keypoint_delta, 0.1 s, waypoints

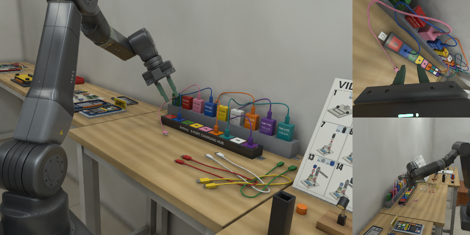R -9 259 1103, 50 86 -12, 86 -50 -6, 30. Base. Camera 385, 1 29 96, 100 -4 0

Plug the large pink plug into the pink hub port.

R490527523490485431492494457 B500500500
